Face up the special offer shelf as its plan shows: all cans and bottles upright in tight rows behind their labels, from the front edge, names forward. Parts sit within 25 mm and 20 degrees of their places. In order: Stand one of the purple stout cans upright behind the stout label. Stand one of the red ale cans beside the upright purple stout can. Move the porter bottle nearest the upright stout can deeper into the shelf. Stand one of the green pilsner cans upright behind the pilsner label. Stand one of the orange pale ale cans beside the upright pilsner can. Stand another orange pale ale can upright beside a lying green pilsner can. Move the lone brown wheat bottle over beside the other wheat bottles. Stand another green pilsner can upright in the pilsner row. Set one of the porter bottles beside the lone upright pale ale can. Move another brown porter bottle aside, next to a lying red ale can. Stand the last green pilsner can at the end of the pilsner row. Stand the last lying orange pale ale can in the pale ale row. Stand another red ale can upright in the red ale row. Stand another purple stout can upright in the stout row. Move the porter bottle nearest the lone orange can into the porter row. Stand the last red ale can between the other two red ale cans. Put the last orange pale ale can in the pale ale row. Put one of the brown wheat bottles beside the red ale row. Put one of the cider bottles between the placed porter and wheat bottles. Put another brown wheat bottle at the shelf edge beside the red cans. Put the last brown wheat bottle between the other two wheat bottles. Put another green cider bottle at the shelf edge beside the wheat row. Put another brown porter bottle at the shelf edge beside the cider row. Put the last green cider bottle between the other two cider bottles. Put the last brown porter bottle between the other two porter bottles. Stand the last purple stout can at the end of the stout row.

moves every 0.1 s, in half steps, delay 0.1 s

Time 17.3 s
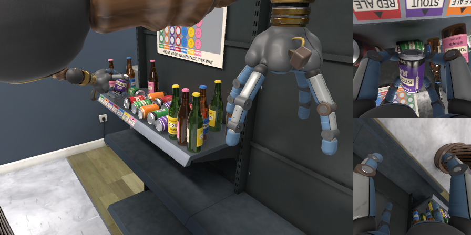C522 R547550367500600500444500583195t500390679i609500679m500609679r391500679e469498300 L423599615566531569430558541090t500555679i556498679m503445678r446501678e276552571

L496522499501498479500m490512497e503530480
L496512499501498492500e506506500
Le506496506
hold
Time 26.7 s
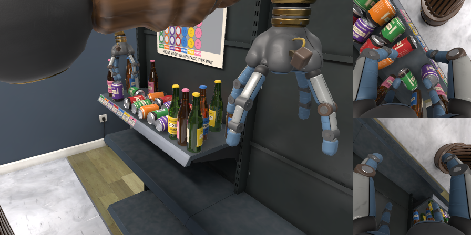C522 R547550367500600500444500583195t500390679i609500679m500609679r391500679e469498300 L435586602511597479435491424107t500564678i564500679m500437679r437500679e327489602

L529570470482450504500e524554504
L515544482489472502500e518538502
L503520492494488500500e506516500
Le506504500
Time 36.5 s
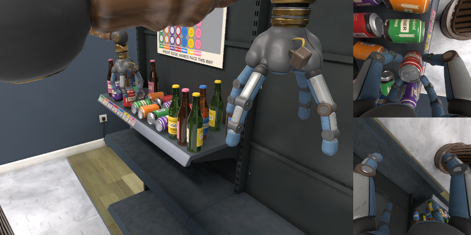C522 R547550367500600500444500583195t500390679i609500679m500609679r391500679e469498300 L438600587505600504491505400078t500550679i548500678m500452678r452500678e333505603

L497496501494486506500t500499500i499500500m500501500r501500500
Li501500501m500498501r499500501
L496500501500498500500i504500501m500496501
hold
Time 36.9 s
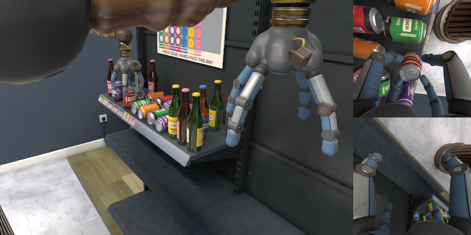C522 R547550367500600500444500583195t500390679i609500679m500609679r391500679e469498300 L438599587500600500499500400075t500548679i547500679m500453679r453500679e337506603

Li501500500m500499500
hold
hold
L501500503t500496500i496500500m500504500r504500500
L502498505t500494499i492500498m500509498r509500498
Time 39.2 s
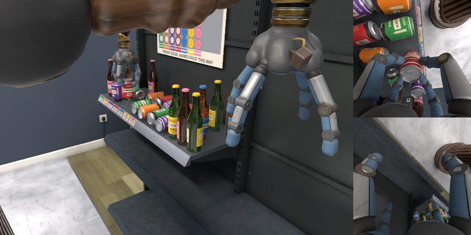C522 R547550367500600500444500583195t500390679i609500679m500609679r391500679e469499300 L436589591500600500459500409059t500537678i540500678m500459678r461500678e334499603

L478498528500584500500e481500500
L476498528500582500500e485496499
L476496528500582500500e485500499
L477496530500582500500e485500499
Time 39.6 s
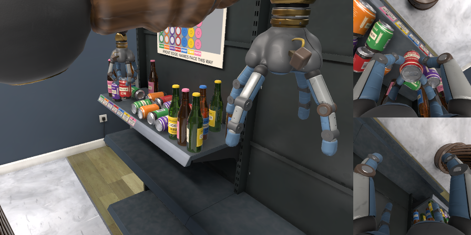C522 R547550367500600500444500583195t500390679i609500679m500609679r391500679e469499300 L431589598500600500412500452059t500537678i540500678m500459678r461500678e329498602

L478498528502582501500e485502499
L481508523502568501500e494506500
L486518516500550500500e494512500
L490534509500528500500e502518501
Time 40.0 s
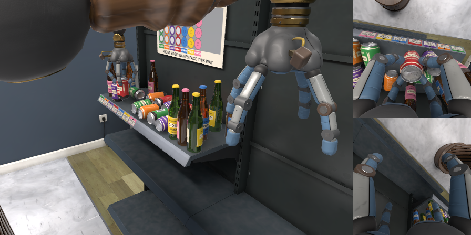C522 R547550367500600500444500583195t500390679i609500679m500609679r391500679e469498300 L428591604500600500400500507059t500537678i540500678m500459678r461500678e325499602

L495544502500510500500e508524501
L498534499e508518501
L496518499501502498500t500477489i465501482m499535483r535500482
L496504499t500490496i484500494m500516494r516500494
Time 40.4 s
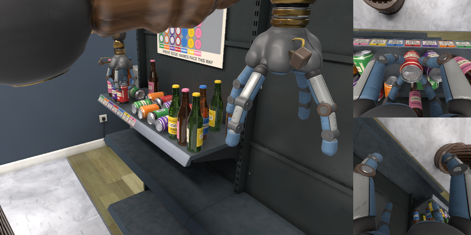C522 R547550367500600500444500583195t500390679i609500679m500609679r391500679e469499300 L427599605500600500401500516059t500537678i540500678m500459678r461500678e325503602

L496500499500500500500t500501500i500500501m500500501r500500501
Lt500501500i501500500m500499500r499500500
Lt500501500i501500500m500499500r499500500
Lt500501499i502500499m500498499r499500499
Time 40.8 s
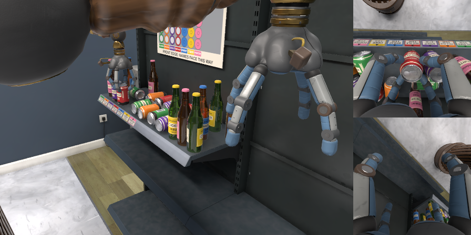C522 R547550367500600500444500583195t500390679i609500679m500609679r391500679e469499300 L427599604500600500401500516064t500540678i542500679m500456679r459500679e325504602

Lt500502499r498500499
Li502500499m500498499
Lt500501500i501500500m500499500
Lt500502501m500501501r498500501
Lt500503501i501500501m500501501
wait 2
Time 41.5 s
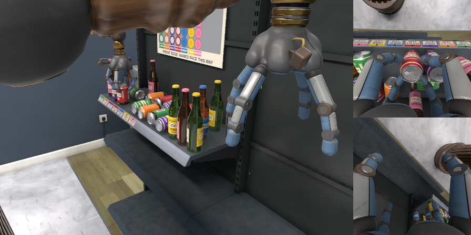C522 R547550367500600500444500583195t500390679i609500679m500609679r391500679e469499300 L427600604500600500401500516069t500544678i545500678m500455679r455500679e325504602

L497476501
L495450502t500498500i498500500m500503500r503500500
L488412515500498500500t500493500i492500500m500508500r509500500e488450498
L477382535500496500500t500489500i489500500m500512500r512500500e480434495
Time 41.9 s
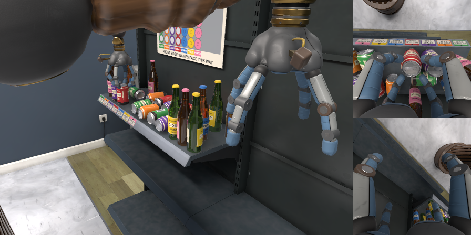C522 R547550367500600500444500583195t500390679i609500679m500609679r391500679e469499300 L426592605500600500401500516067t500543678i544500679m500457679r457500679e324501602

L458366568500494500500t500489501i489500500m500512500r512500500e467430491
L441372598500492500500t500496501i495500500m500505500r506500500e458440488
L432400616498490499500t500496500i495500500m500505500r504500500e466456488
L431434620497488501500t500497499i497500499m500504499r504500499e475476492
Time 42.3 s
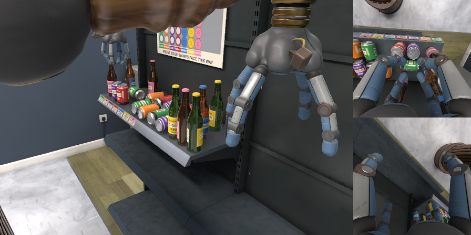C522 R547550366500600500444500583195t500390679i609500679m500609679r391500679e469498300 L417564622501600500401501511046t500533679i533500679m500468679r468500679e315486600

L438470606499490502500t500492496i490500495m500511495r511500495e486498497
L453492581502494501500t500499499i499500499m500502499r502500499e496506501
L471500547502496501500t500496498i494500498m500506497r507500497e500502500
L488500517t500494498i490500497m500510496r510500496
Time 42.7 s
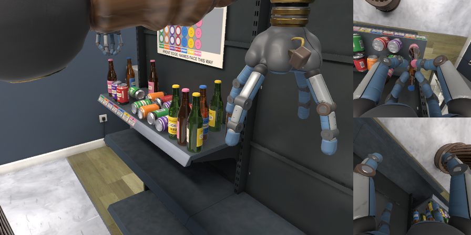C522 R547550367500600500444500583195t500390679i609500679m500609679r391500679e469498300 L405558643500600499400500505034t500528677i528500676m500474676r475500677e310484599

L495498502t500490496i486500494m500514494r514500493
Lt500504503i505500504m500493504r492500504
Lt500508504i511500505r487500506
hold
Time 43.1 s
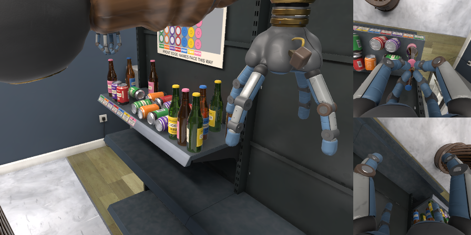C522 R547550367500600500444500583195t500390679i609500679m500609679r391500679e469498300 L404558644500600500400500504025t500524677i522500676m500479675r480500675e310483598

L498502499
L498514499
L498528499m500499500
L498544499
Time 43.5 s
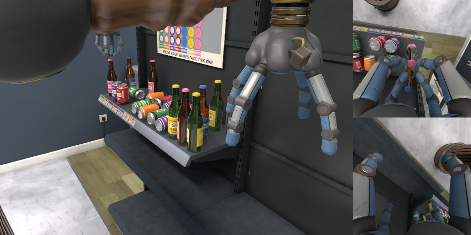C522 R547550367500600500444500583195t500390679i609500679m500609679r391500679e469498300 L405560644500600500400500504039t500530679i530500679m500471679r471500679e310484599

L498548499t500497500i498500500m500503500r503500500
L496534499t500492500i492500500m500509500r509500500e507518505
L496516499t500495500i496500500m500505500r505500500e506506502
Lt500495500i495500500m500506500r506500500e504498499
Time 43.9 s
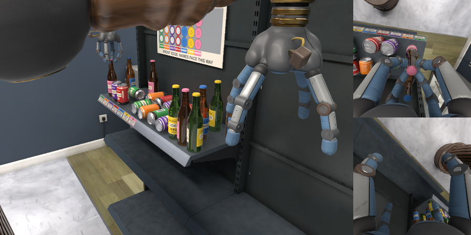C522 R547550367500600500444500583195t500390679i609500679m500609679r391500679e469498300 L405569644500600499400500504030t500525679i526500679m500475679r475500679e310490599

Lt500495500i495500500m500506500r506500500
Lm500501500
Lt500495500i495500500m500500499r506500499
Lt500494497i492500496m500511495r509500495
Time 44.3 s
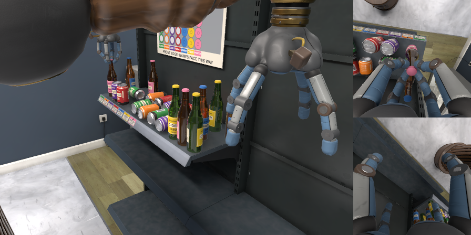C522 R547550367500600500444500583195t500390679i609500679m500609679r391500679e469499300 L405569644500600500400500504024t500521680i523500680m500477680r480500680e310489599

Lt500484490i477500485m500528484r525500484
Lt500475482i463501473m500541472r538500472
L498494499t500472480i460500470m500543468r541500468
L499476497t500473481i461500471m500542469r540500469
L499450497r539499470
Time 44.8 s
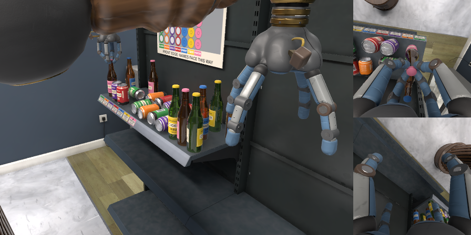C522 R547550367500600500444500583195t500390679i609500679m500609679r391500679e469499300 L405570644500600500400500504019t500518678i521500678m500480679r482500679e310489599

L499410497
L503374499e516440495
L525358502500510500500e538428494
L553362506500520500500e572438499
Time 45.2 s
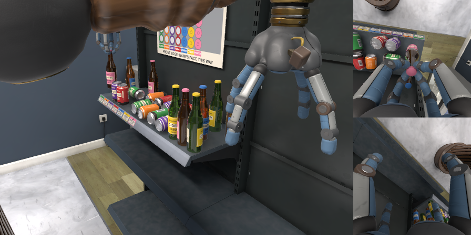C522 R547550367500600500444500583195t500390679i609500679m500609679r391500679e469498300 L405552644500600500400500504019t500518678i521500678m500480679r482500678e310481598

L592390510500532500500e611458504
L621422516500542500500e642478507
L635466519502546501500e656500503
L633504518502546501500e654518494
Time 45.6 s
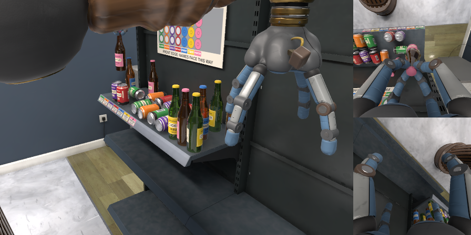C522 R547550367500600500444500583195t500390679i609500679m500609679r391500679e469498300 L424528647500600499404501528019t500518678i521500678m500480679r482500678e332471598

L612538513502540501500e632538491
L581562509503532499500e600546492
L542584506504518499500e554548497
L513596505504508499500e518556504
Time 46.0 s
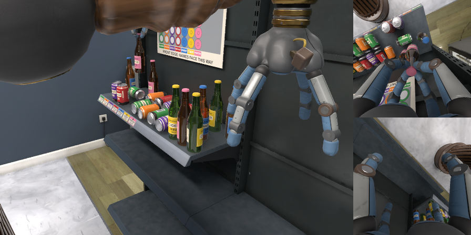C522 R548550367500600500444500583195t500390679i609500679m500609679r391500679e469498300 L450535650499600498417501555019t500518678i521500678m500480679r482500678e360477597

L499600502e502558507
L496600501e502552505
L496588501e503548503
L498568499e506538500
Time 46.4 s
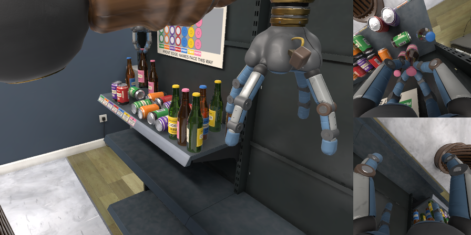C522 R547550367500600500444500583195t500390679i609500679m500609679r391500679e468498300 L452558651499600500419500558019t500518678i521500678m500480679r482500678e361489599

L499540497501500498500
L495522496t500480487i469499479m500533478r531499479
L494504498t500493496i489500494m500512494r511500494
Lt500501500i501500500m500499500r499500500
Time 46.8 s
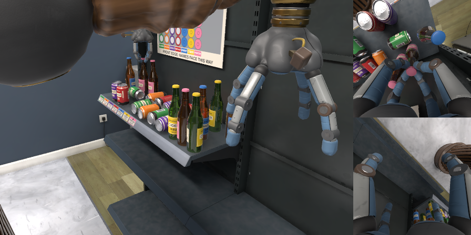C522 R547550367500600500444500583195t500390679i609500679m500609679r391500679e468499300 L452569651500600500419500558019t500518678i521500678m500480679r482500678e360495600

Lt500501500i501500500r499500500
Lt500501500i501500500m500498500r499500500
Lt500501499i501500499m500498499r499500499
Lt500505499i505500499m500494499r493500499
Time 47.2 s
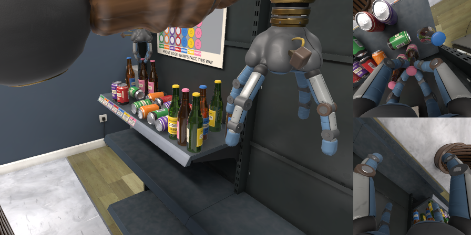C522 R547550367500600500444500583195t500390679i609500679m500609679r391500679e469499300 L452569651500600500419500558024t500521679i523500679m500477680r479500679e360495600

Lt500507500i506500500r492499500
Lt500507500i504500500m500496500r494500500
Lt500504501i501500501
Lt500500501
